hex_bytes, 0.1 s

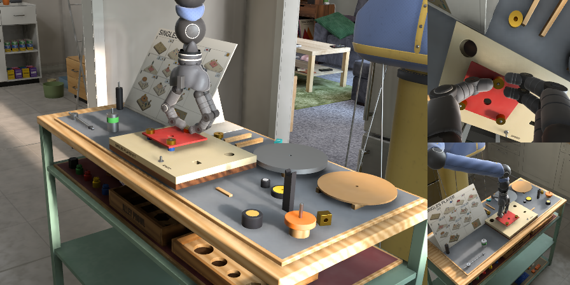R -56 427 1307, -1 100 0, 87 1 -49, 20, tips 0 -22 158, 15 20 160, -15 20 160. Base. Camera 500, 1 33 94, 100 -3 0

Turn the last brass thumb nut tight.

7FE8008048048095AFDF3800800800800800800800800800800800800
